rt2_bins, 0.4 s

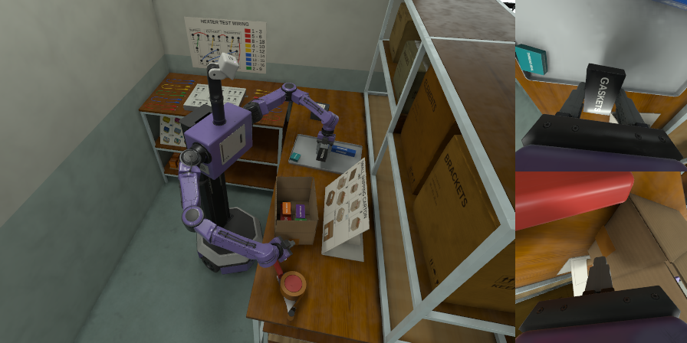R 630 -219 82, 12 80 -59, -91 32 25, 0. L 468 396 98, 7 -21 -97, 97 26 1, 54. Base. Camera 927 -859 1276, -42 56 -72, 81 59 -1

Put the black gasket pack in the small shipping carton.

0 128 128 128 128 128 128 255 138 66 169 122 126 137 123 128 128 128
